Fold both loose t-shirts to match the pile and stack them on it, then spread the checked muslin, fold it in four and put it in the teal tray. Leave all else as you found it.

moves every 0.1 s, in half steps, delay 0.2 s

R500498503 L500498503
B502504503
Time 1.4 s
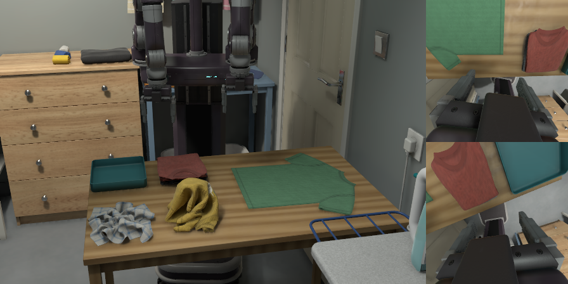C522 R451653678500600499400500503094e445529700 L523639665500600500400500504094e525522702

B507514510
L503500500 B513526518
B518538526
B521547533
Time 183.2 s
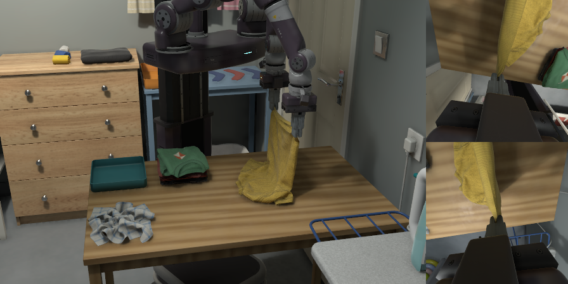C522 R566638607500600500598500518003e528527630 L554638670501600500402501481004e550513684

R482498500 L480500499 B505507500
R482498500 L483500499 B504506500
R486498498 L487498500 B502504500
R492498501 L492498501 B501503500
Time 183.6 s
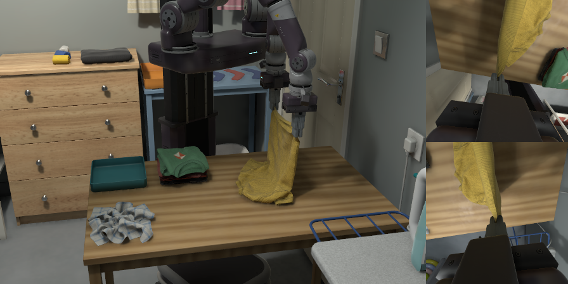C522 R566638607500600500598500518003e531525630 L554638669501600500402501481004e551513684

hold
hold
hold
hold
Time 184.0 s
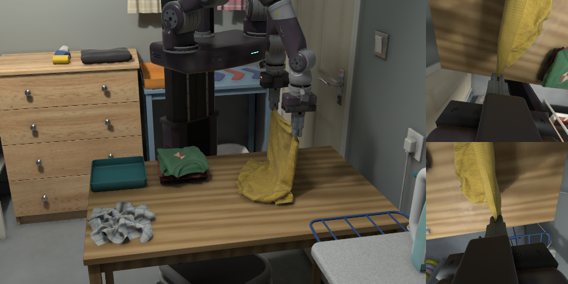C522 R566638607500600500598500518003e532524630 L554638669500600500402501481004e551513684

L499498502
R499496502e497502500 Le499500504
Re495504503 L499496502e499502510
Re493506505 Le498502514
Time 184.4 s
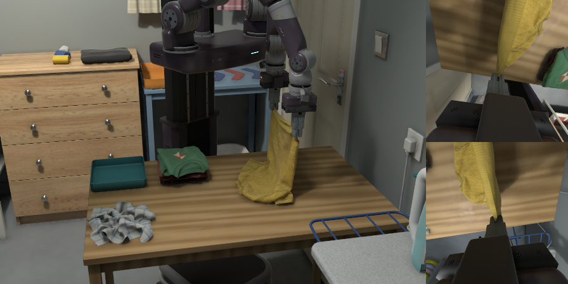C522 R566638607500600500598500518003e532524630 L554638669500600500402501481004e551513684

Re493508505 Le499504517
Re492510506 Le497506519
Re491512505 Le498506522
Re489512507 Le498508522
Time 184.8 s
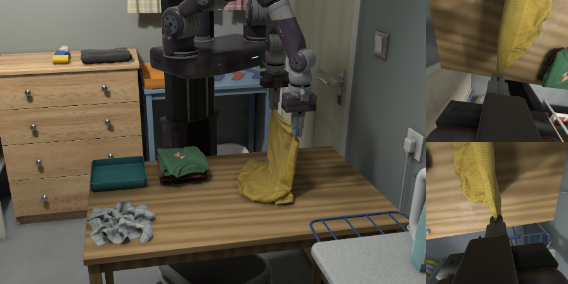C522 R566638607500600500598500518003e531525631 L554638669500600500402501481004e551513687

Re489512507 Le498508522
Re492512506 L499500502e496510523
R499498502e492512506 Le497510519
Re491514505 Le497510519
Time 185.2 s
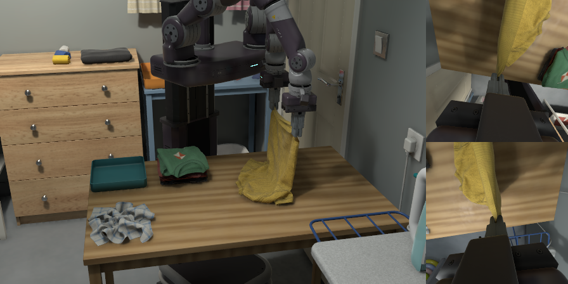C522 R566638607500600500598500518003e528528632 L554638669501600500402501481004e550515692

Re492514506 Le498510522
R499500502e491514505 L499500502e498512522
Re491514505 Le497512519
hold
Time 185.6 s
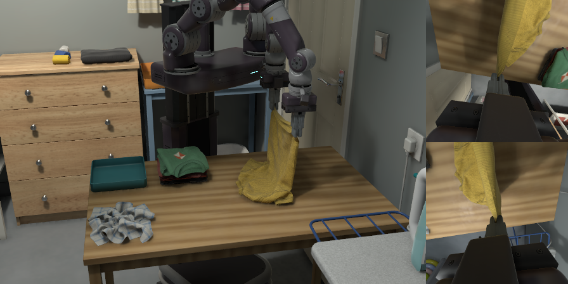C522 R566638607500600500598500518003e526530634 L554638669500600500402500481004e550517697

hold
hold
hold
hold
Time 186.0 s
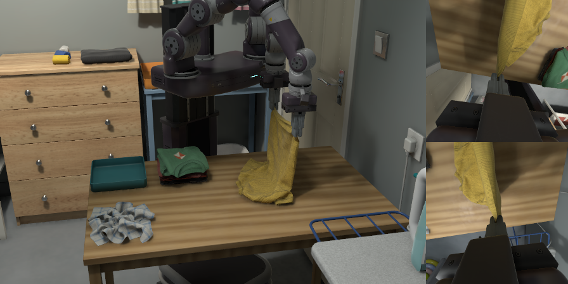C522 R566638607500600500598500518003e525532635 L554638669500600500402501481004e549518700

hold
hold
R506506502 L506506502
R515514504 L515514504
R526522506 L526522506
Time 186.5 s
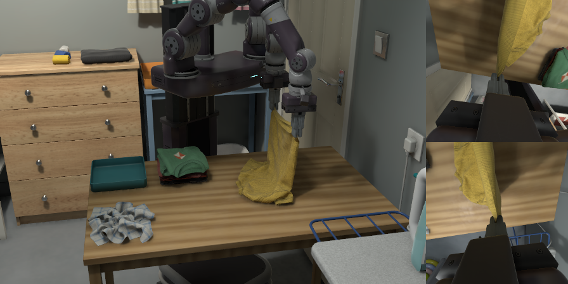C522 R566638607500600500598500518003e525532635 L554638669501600500402501481004e549518699

R535530508 L534530510
R539534509 L538534511
R540534508 L541536511
R540536508 L541536511
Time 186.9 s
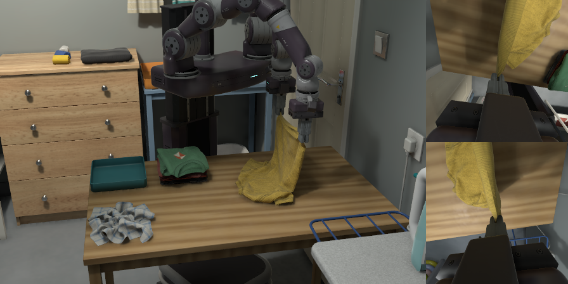C522 R572644608499600501598501518003e530538634 L560644671500600501402500481004e553521696

R541536511 L541536511
R542536509 L541536511
R540536508498498499500 L541536511
R538534508 L538534511
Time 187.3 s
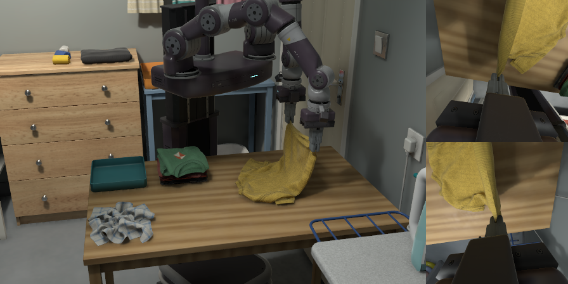C522 R582653610499600501598501518003e536548635 L570653672500600501402500481004e561528691

R535530508 L535532508498500499500
R528524508 L526524506
R517516504 L518516507
R507506501 L507506504
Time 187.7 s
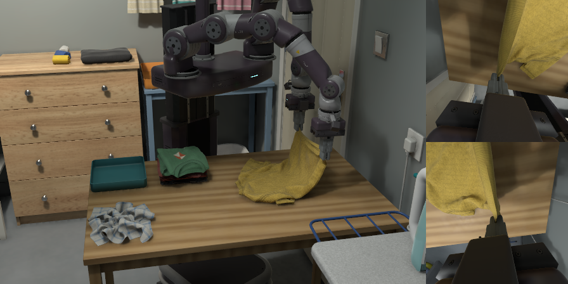C522 R591660612499600500598501519003e541559636 L578660674500600500402500481004e569535689

hold
hold
L499498502
hold
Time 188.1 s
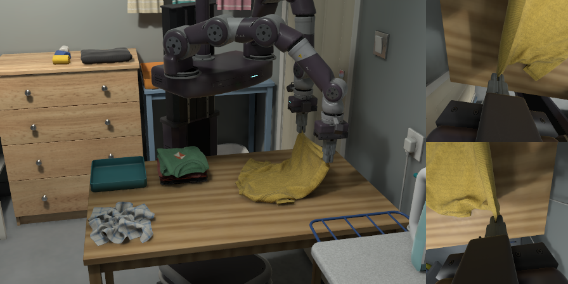C522 R592662612500600500598500519003e543563636 L580662675500600500402500481004e572537688

R496498502 L497498500 B501501500
R492498501 L493498499 B501502500
R490498499 L488500498 B502504500
R484498500 L484500500 B504505500
R482498500 L482498500 B505507500
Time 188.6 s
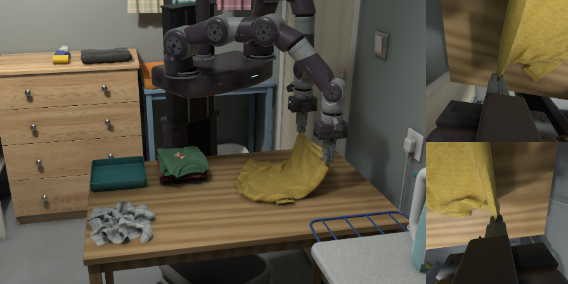C522 R592662612500600500598500519003e543562636 L580662675501600500402500481004e572537688

R478500498 L480498499 B506509500
R476498498 L476500498 B507510500
R473498501 L473500498 B507510500
R472498500 L470498498 B507511500
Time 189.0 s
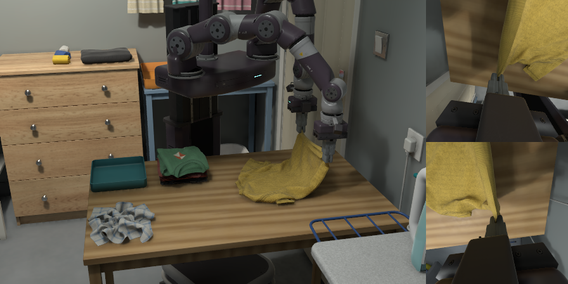C522 R592662612500600500598500519003e545559636 L580662674501600500402501481004e573536688

R467498499 L467498499 B508512500
R467496499 L467498499 B509513500
R469498497 L470500498 B509513500
R469498497 L470500498 B509513500
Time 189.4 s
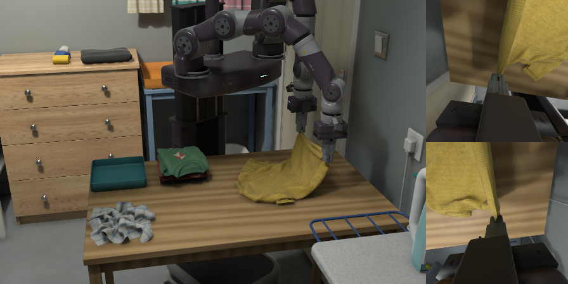C522 R592662612500600500598500519003e549555635 L580662674501600500402501481004e574536688

R469498497 L469498497 B509513500
R469498497 L467498499 B508512500
R470498498 L470500498 B507511500
R472496500 L473498498 B507510500
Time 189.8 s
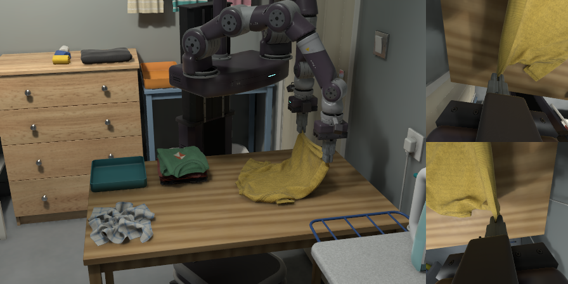C522 R592662611500600500598500519003e553552635 L580662674501600500402501481004e576536688

R474498499 L474498499 B507510500
R480498499 L479500500 B506508500
R484500500 L484500500 B504507500
R484498500 L484498500 B503505500
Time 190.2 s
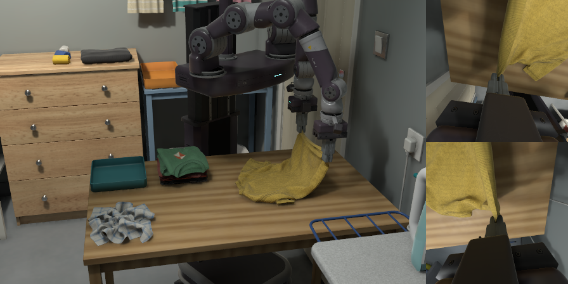C522 R592662612500600500598500519003e557549634 L580662674501600500402501481004e577536688

R489496501 L489498501 B503504500
R494498500 L493498502
R497500500 L497500500
hold
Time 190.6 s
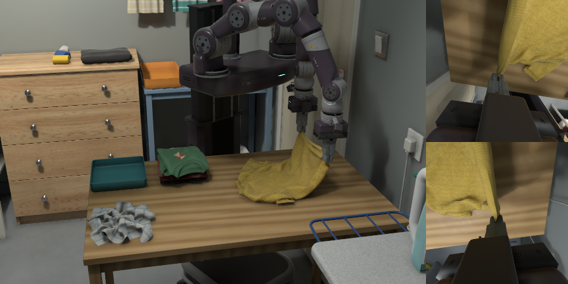C522 R592662612500600500598500519003e558548634 L580662674500600500402500481004e578536688

hold
hold
hold
hold
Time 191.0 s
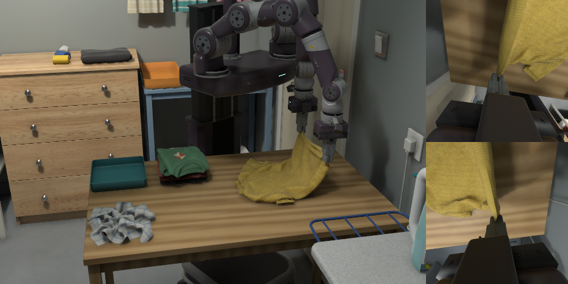C522 R592662612500600500598500519003e559548634 L580662674500600500402500481004e578536688

R506504502 L506504502
R515510504 L513510506
R523518506 L522518508
R529526509 L529526509
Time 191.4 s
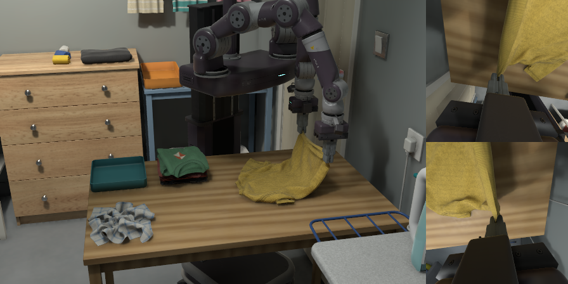C522 R593663612499600500598501519003e559549634 L581663674500600500402500481004e578537687

R535530508 L535530508
R538532508 L536532510500500500500
R536534510 L536532510
R536536510 L535534508
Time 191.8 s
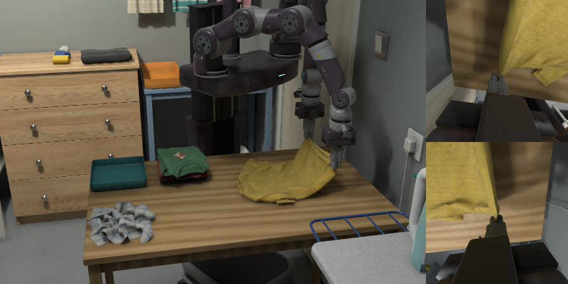C522 R600669613499600500598501519003e563556635 L588669676500600500402500481004e584542686

R536534510 L535534508
R535536508 L533534507
R533538507 L533536507
R532538506500500497500 L532536506
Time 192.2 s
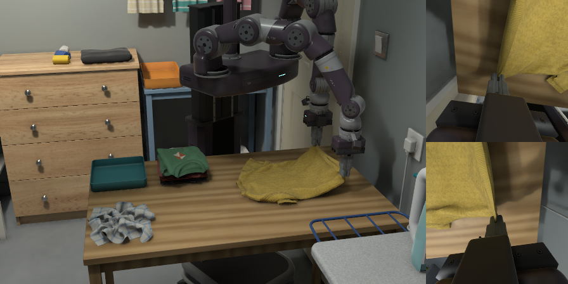C522 R609677615499600500598501519003e567567637 L597678678500600500402500481004e592550686

R529536506 L529534506
R525532505 L526530506
R519524505 L520524504
R512516505 L512516502
